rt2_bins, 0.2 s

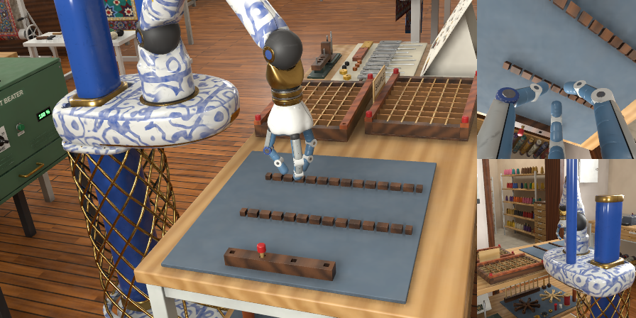R 491 -272 107, 1 1 -100, 100 -1 1, 28, tips 0 -22 147, 19 11 147, -19 11 146. Base. Camera 856 -1296 671, -39 81 -44, 92 38 -12

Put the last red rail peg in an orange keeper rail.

0 128 90 128 127 130 128 205 128 128 128 128 128 128 128 128 128 128 128 128
